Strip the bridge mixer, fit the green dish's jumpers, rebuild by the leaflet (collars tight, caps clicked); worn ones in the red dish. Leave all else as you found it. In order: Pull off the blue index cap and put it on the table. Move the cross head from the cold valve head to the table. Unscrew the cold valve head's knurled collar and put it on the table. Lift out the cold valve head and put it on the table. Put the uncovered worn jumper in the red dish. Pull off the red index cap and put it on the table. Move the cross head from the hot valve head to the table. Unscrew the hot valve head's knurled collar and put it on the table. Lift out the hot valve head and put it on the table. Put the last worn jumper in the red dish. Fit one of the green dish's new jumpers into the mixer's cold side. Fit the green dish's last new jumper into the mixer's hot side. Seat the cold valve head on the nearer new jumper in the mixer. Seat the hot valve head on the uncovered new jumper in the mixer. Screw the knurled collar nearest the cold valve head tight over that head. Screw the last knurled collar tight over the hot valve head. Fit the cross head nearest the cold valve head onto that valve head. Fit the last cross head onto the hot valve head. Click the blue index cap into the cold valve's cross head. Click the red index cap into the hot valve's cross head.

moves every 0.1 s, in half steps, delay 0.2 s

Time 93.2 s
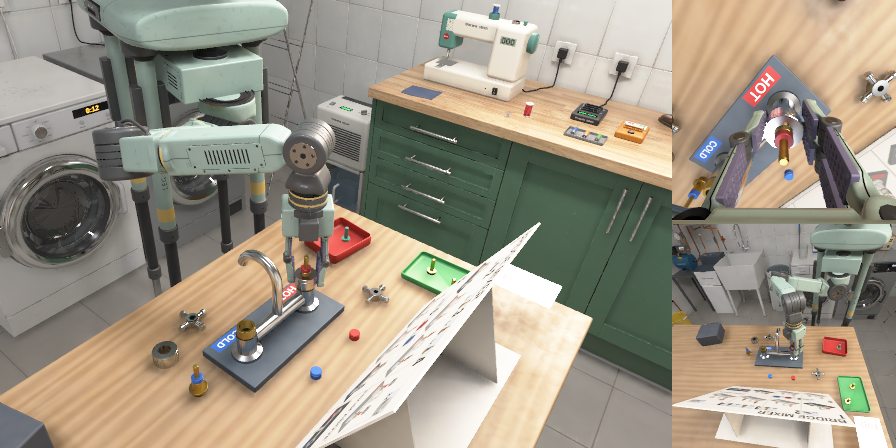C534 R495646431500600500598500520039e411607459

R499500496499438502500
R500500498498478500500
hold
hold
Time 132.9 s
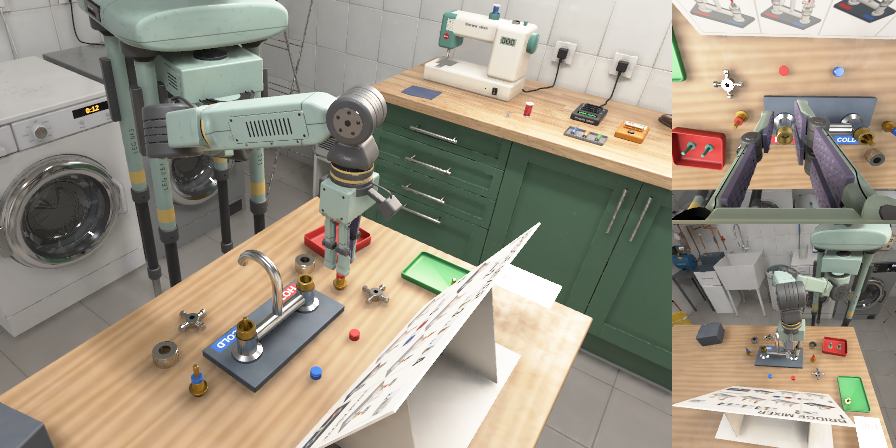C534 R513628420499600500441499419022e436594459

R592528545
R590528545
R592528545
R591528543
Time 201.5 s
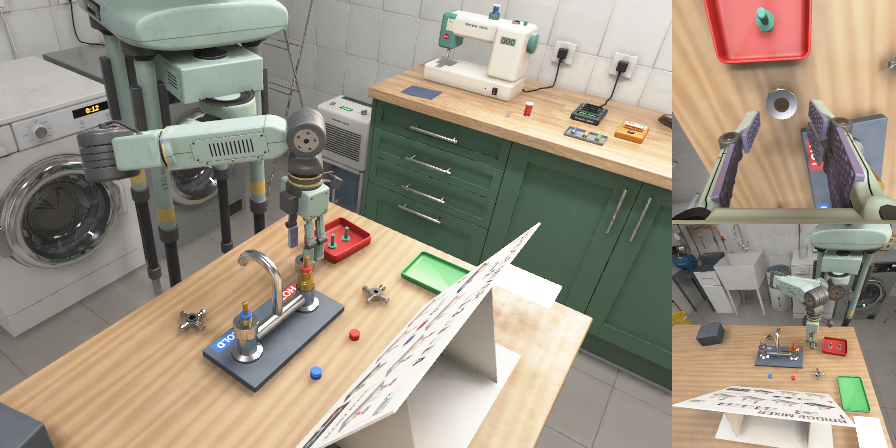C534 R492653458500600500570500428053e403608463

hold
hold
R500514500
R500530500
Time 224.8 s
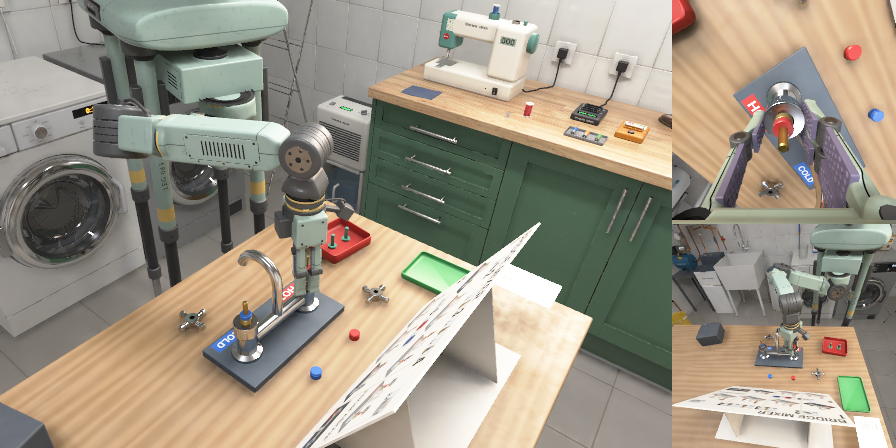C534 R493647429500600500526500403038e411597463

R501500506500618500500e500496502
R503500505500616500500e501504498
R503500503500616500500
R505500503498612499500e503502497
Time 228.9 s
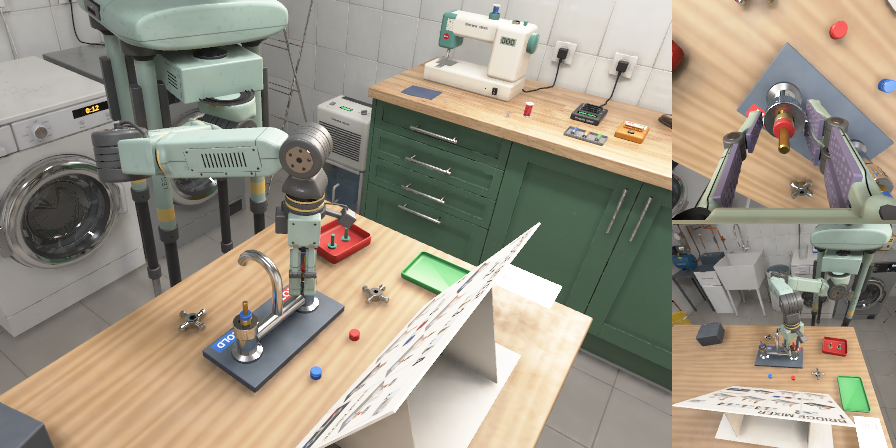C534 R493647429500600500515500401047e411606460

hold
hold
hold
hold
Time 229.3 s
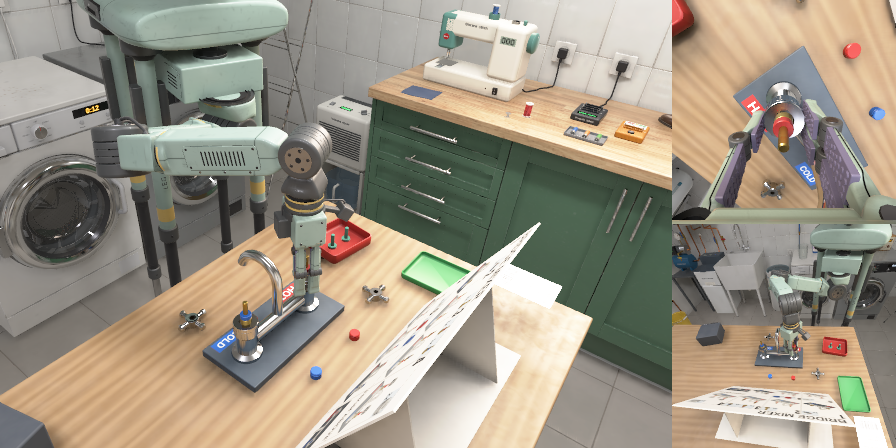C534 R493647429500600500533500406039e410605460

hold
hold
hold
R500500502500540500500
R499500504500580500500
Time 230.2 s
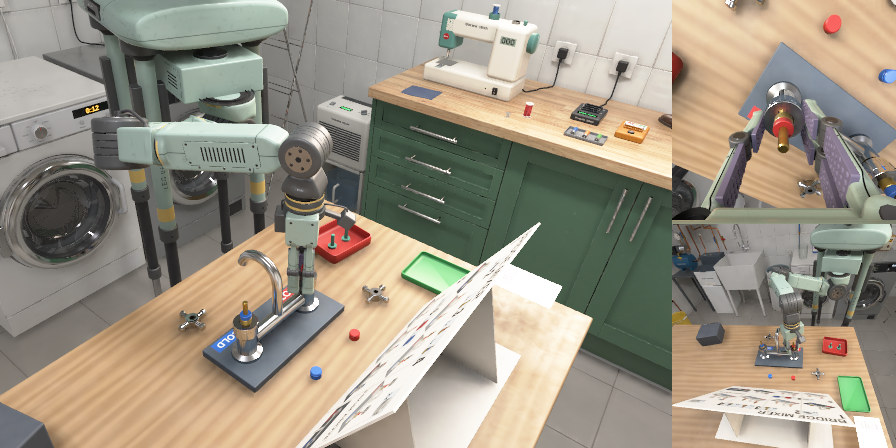C534 R493647430500600500486500401039e410601462

R503500503498598499500e500494502
R505500503500596500500e502494501
R504500501500598500500e503504497
R504500501500594500500
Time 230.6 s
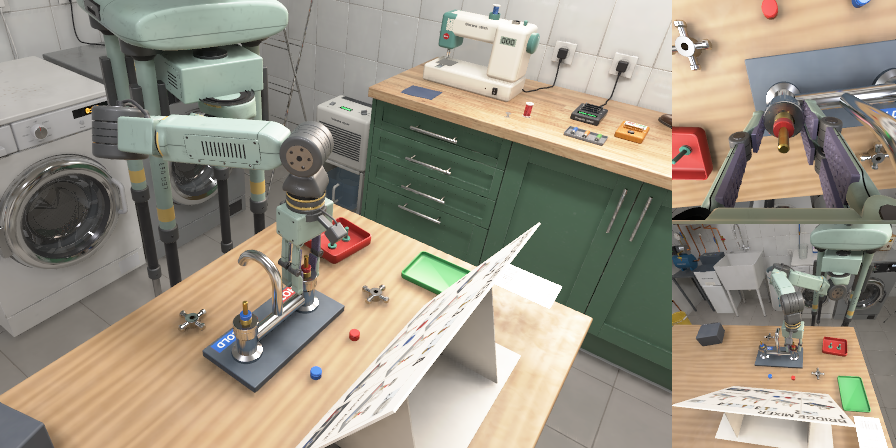C534 R494647431500600500424500435039e410598463

R504500499500574498500
R502500500498558499500e500500500
R502500500498550499500e500518492
R502500500500548500500
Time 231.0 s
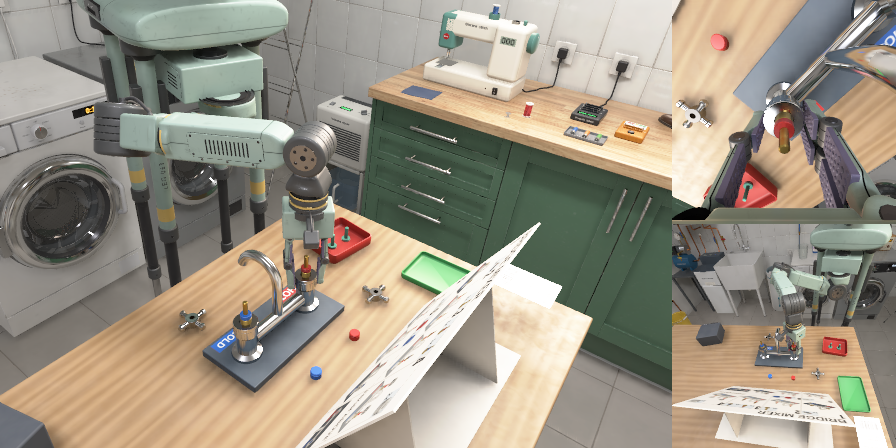C534 R495647431500600500400500495039e411596464

R501500498500546500500
R501500498500546498500
R501500498500548498500e500500500
R501500498500548498500e500518492
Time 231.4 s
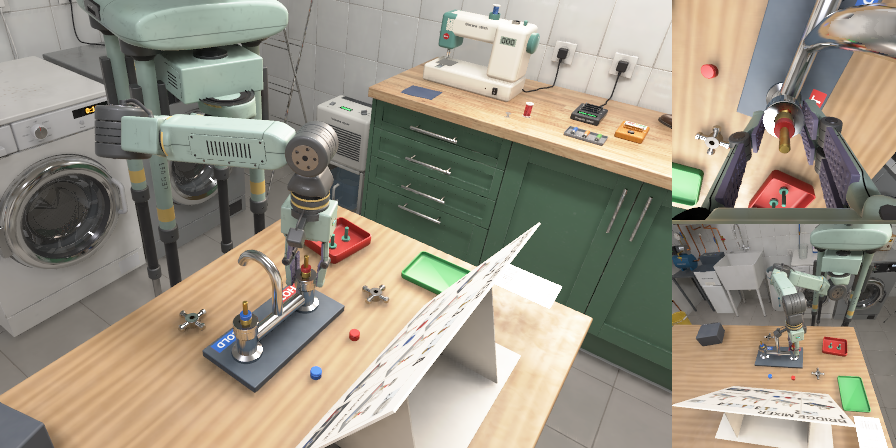C534 R495647431500600500405500530039e412597463

R502500500500548500500
R502500500500546500500
R502500500500546500500
R501500498500546500500
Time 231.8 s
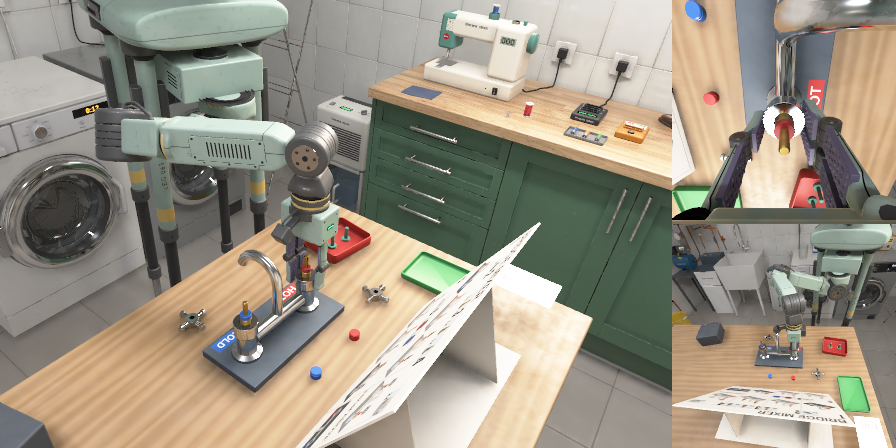C534 R496647430500600500421500562038e412598462

R500500498500536500500
R500500498500526500500e500500500
R500500500500494500500e500502500
hold
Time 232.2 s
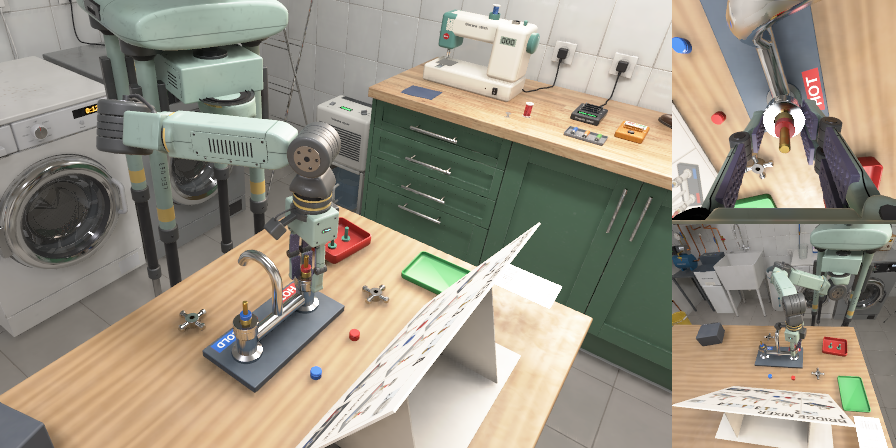C534 R496647430500600500442500581039e413595463

hold
hold
hold
R500500502500500500512
hold
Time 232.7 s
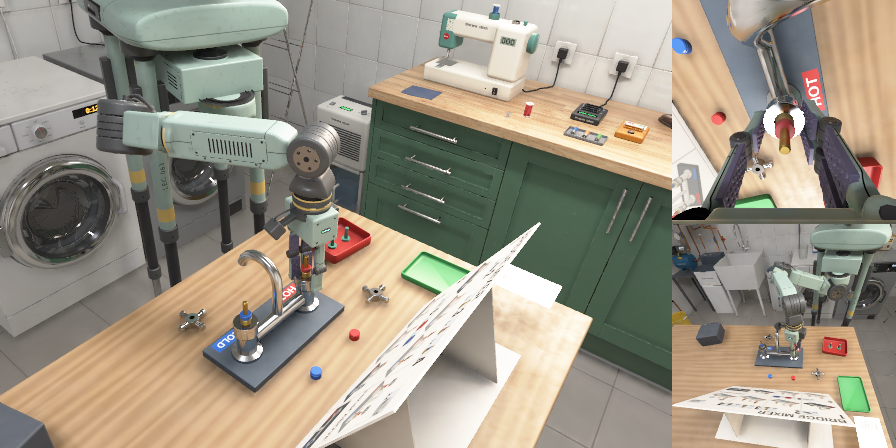C534 R496647430500600500440500580038e413595463

hold
hold
R500500498
hold
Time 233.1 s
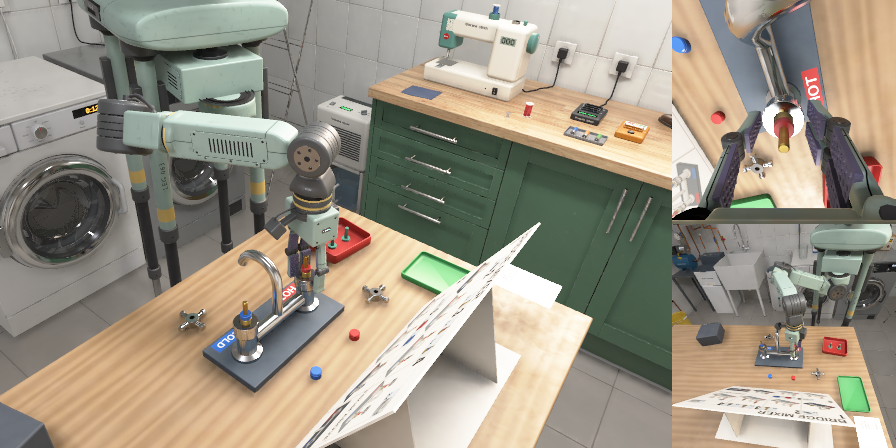C534 R496647431500600500440500580050e413595463

hold
hold
R500484500
R500466502e505504495
R500438502e511504493
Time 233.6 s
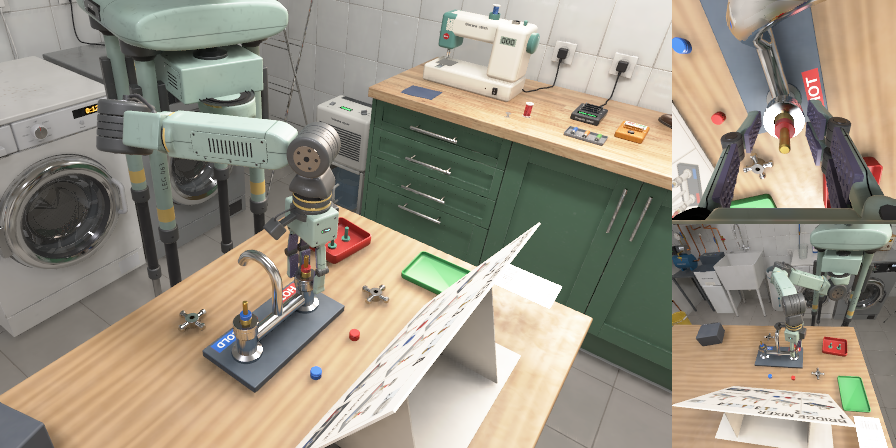C534 R496647430500600500440500580050e413595463

R498420499500498500520e515484502
R487416497500488500500e509474510
R470426495500476500500
R443438488500466502500
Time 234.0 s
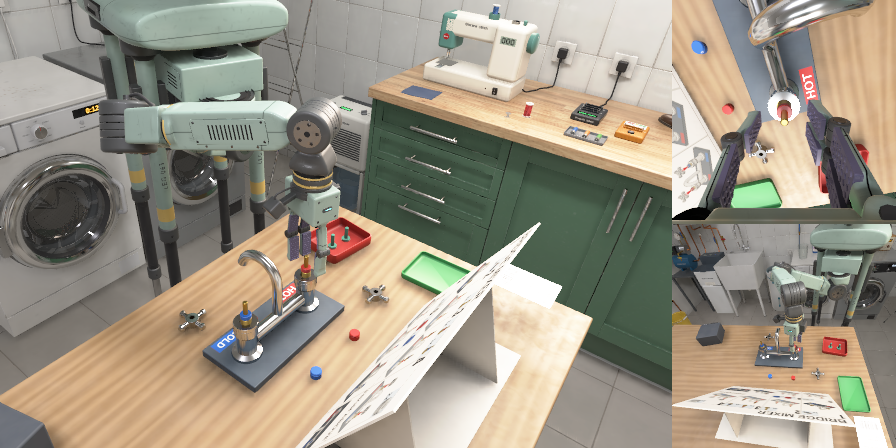C534 R496635430500600500439500580050e414594463

R419454482500458502500
R404474479500452500500
R399492478500450500500
R399500476500446502500e440518524
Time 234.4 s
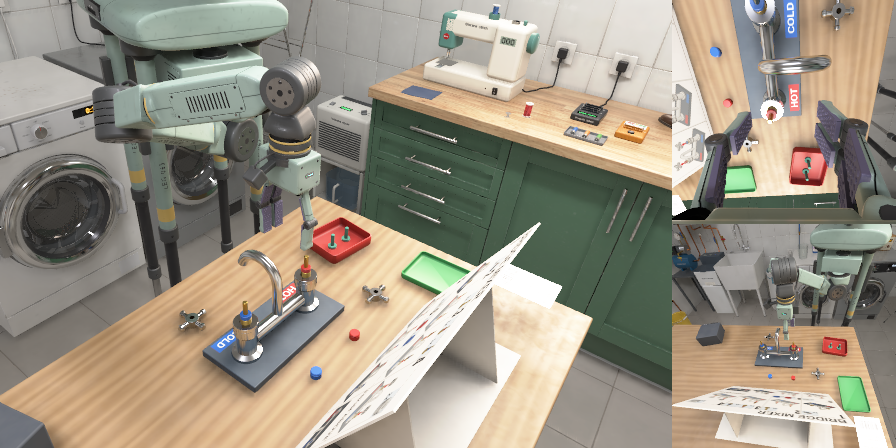C534 R484621428500600500422500562070e409591467

R401504478500444502500e444508531
R410518480500440502500e447504534
R426538484500440502500e454512528
R448566489500440502500e457532517
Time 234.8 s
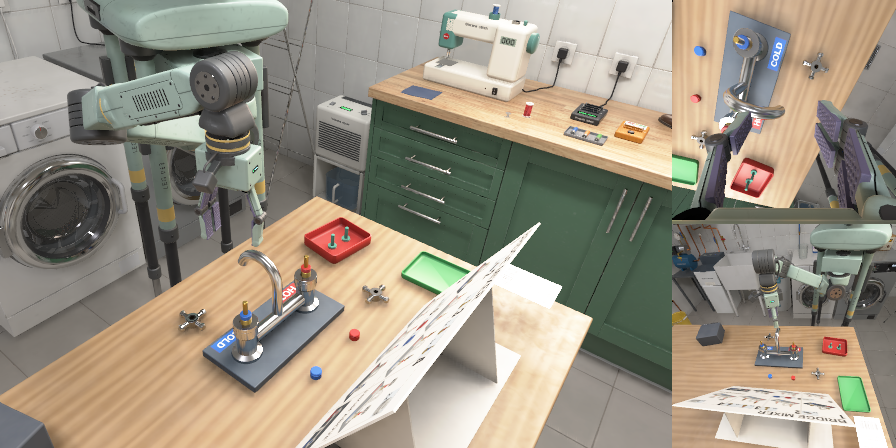C534 R462620423500600500404501527070e396595472

R465588492500442502500e459534517
R473600492500442502500e464540511
R476596494500446500500e470534512
R480584495500448500500e475524515
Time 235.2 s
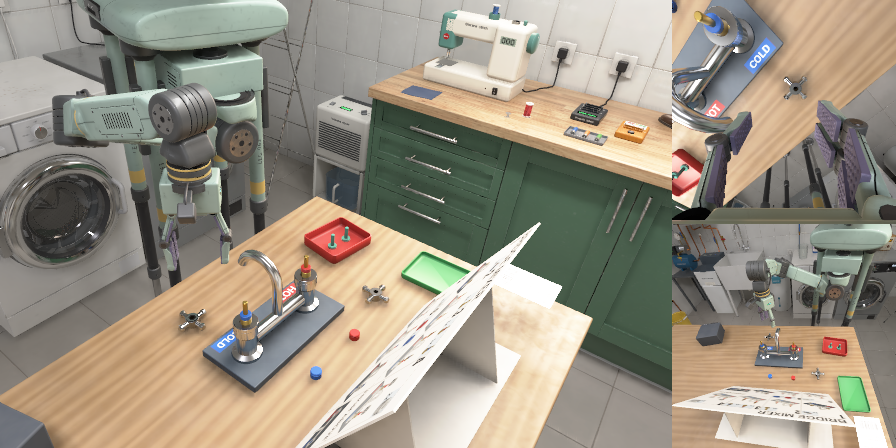C534 R450633420500600500402500482070e386601477

R483566498500452500500e482524509
R489546499500456500500
R493528498500464500500
R498512499500480500500
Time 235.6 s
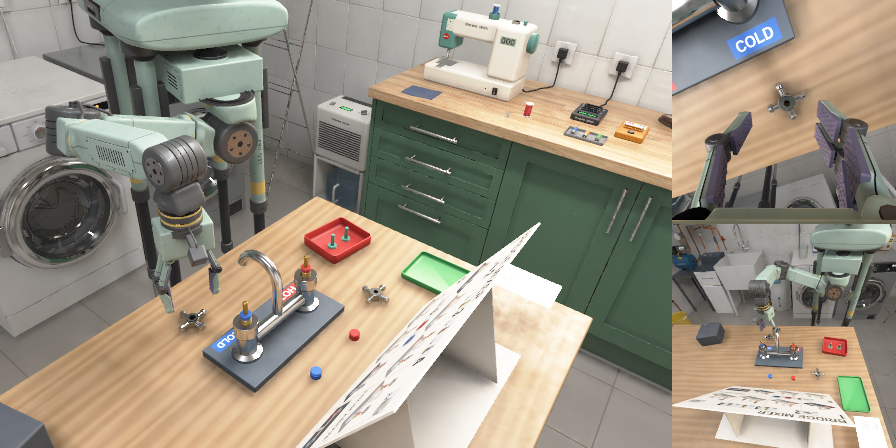C534 R446651419500600500416500446070e381607479

hold
R500500500
R500500500500500500500
hold
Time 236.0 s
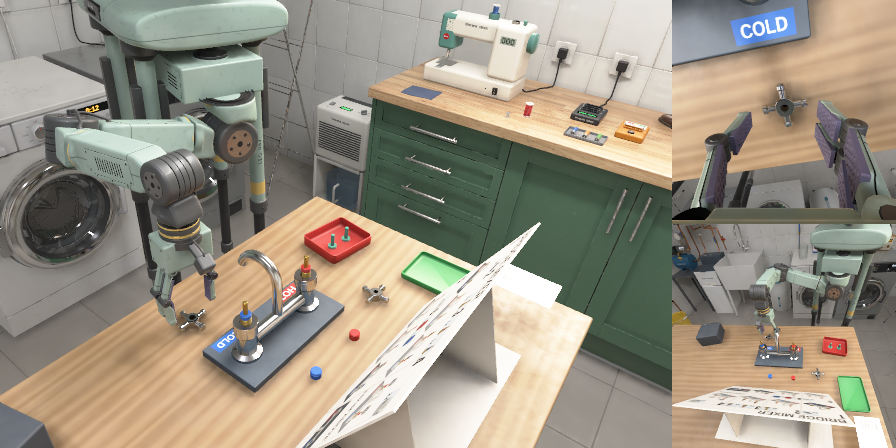C534 R445655419500600500426500432070e379610479

R500502500
R498512500
R498524500500498500500
R498530500
R500530500500498500500
R500524500
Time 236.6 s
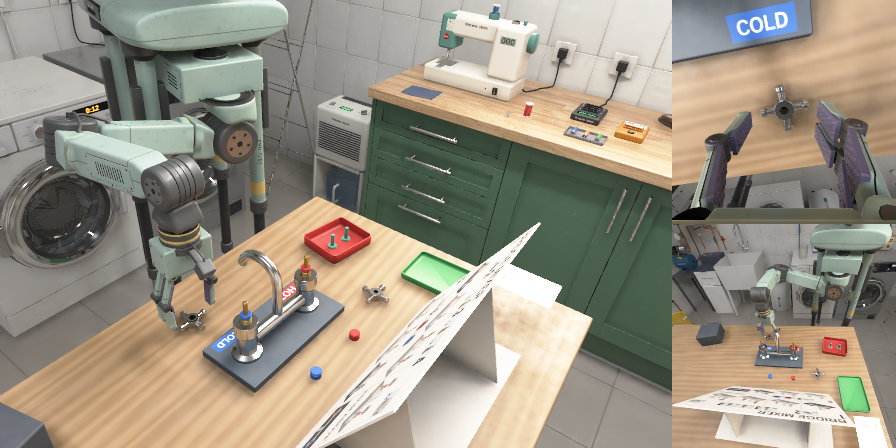C534 R445659419500600500427500432070e379611479

R500514500500498500500
R500506500
hold
hold
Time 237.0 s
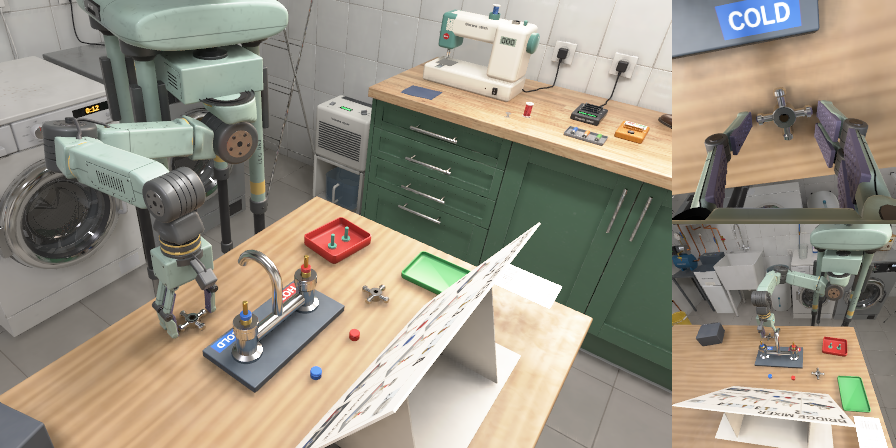C534 R445663419500600500428500431070e378614479

R500500500500500500478
hold
hold
hold
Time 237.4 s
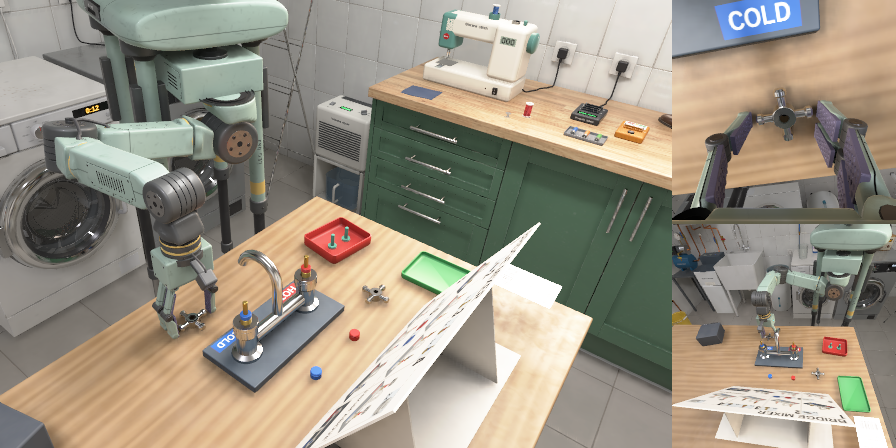C534 R445663419500600500428500431067e378614479

hold
hold
hold
hold
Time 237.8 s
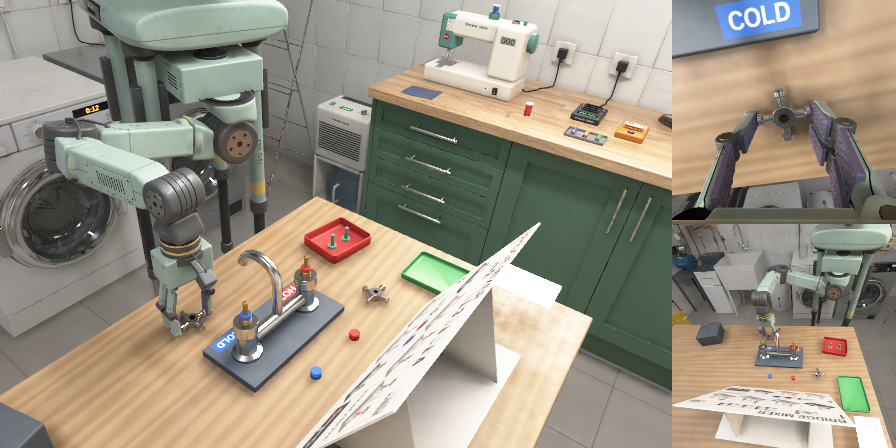C534 R445663419500600500428500431057e378614479

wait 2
R502486500
R505470497
R518450489
R532434479
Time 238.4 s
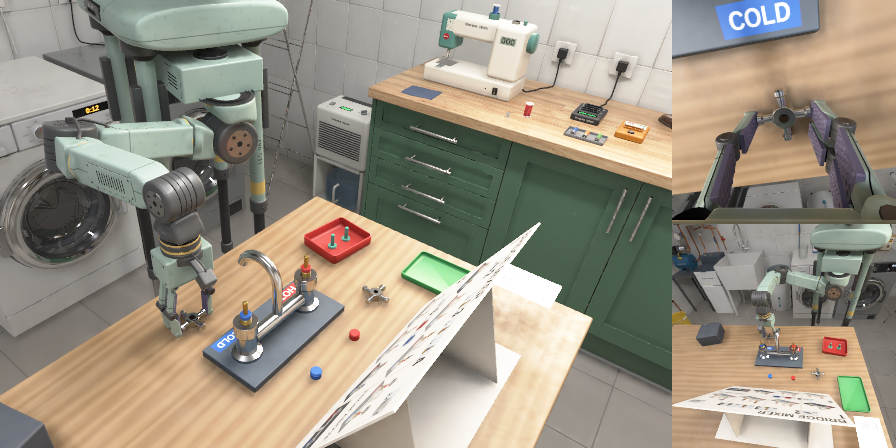C534 R445661419500600500428500431057e379613479

R543426473
R547422467
R547424465498502500500
R549422465
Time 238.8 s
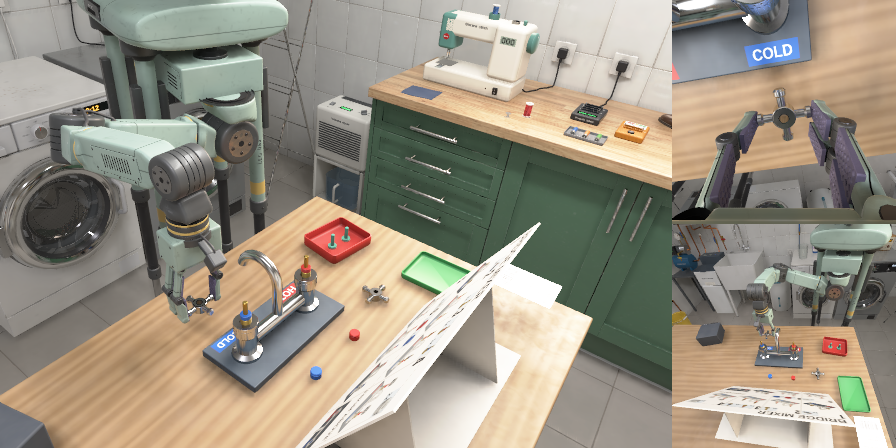C534 R451649415500600501428501431057e386607474

R549432467
R549442467
R547464467
R544488470
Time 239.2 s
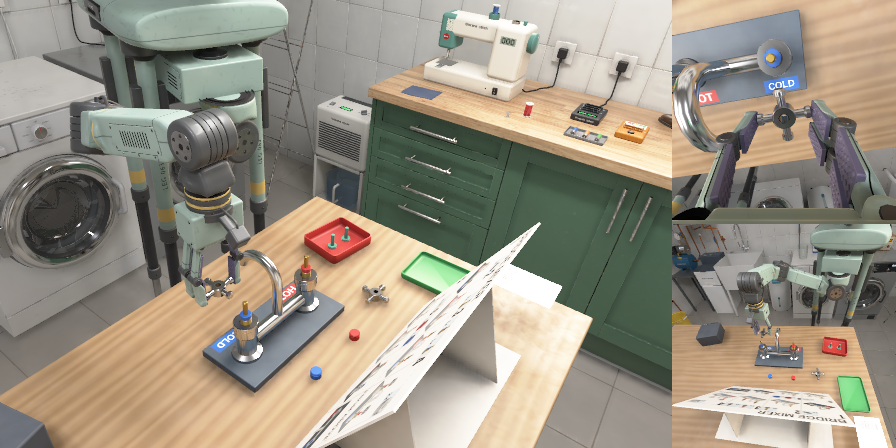C534 R461633407500600500427500432057e400598468

R531498478
R519502485
R509502494
hold
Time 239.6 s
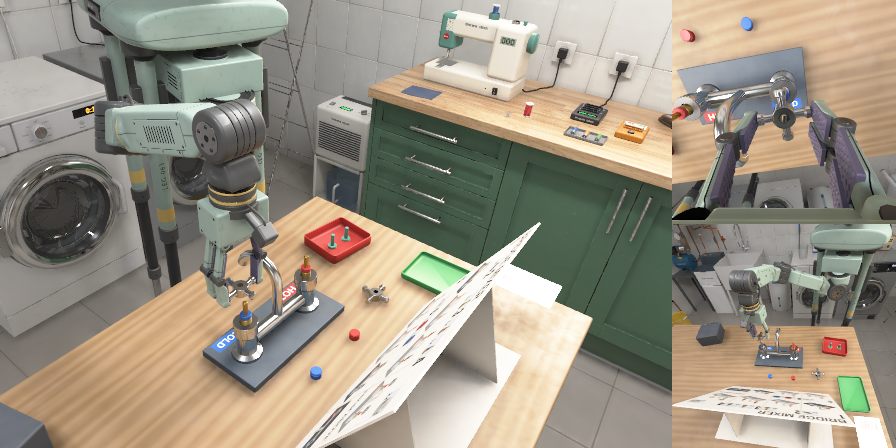C534 R471628401500600500427500432057e412596463

R500500500500502500500
hold
hold
hold
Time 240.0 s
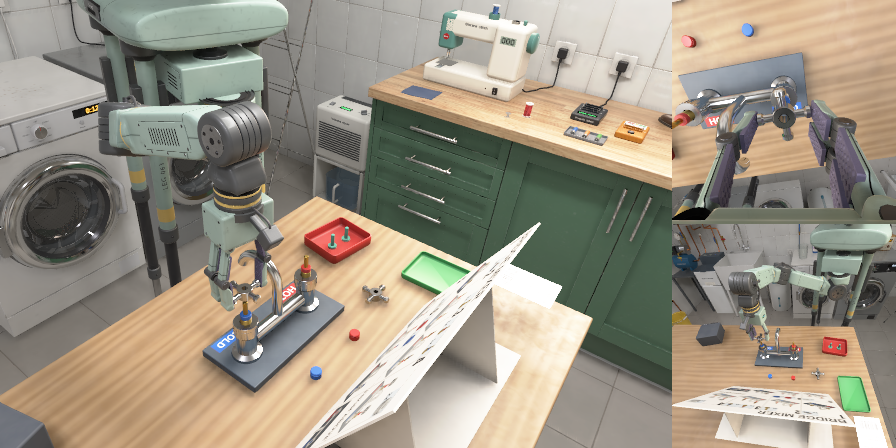C534 R472628400500600500427500432057e413596463

R500500500
R500502500
R500506500
R500510500
R500512500
R500510500
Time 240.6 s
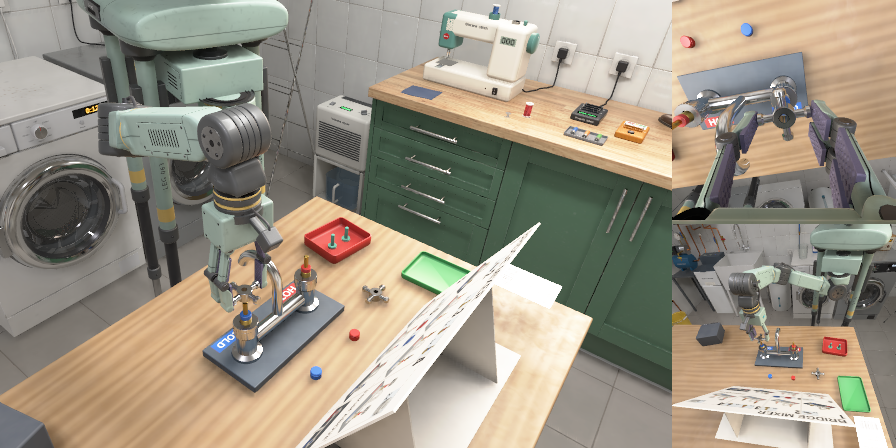C534 R472630400500600500426500432057e413597463

R500510500
R500510500
R500510498
R500510498
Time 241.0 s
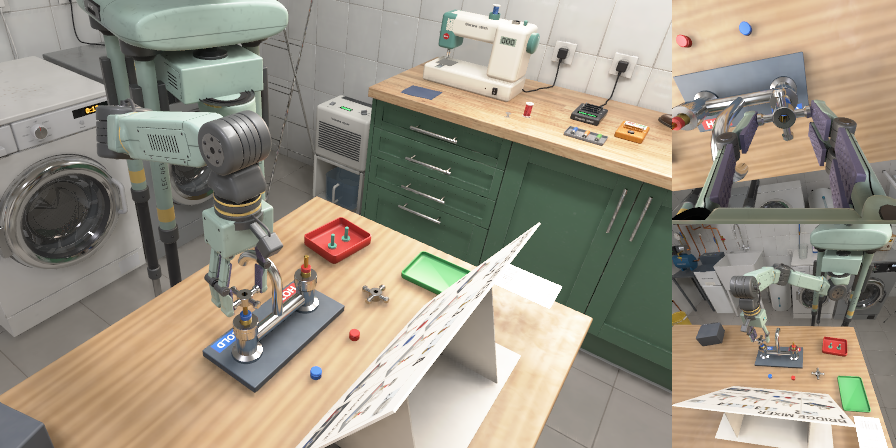C534 R472632400500600500427500432057e412597463

R500512500
R500512500
R500510500
R500508500
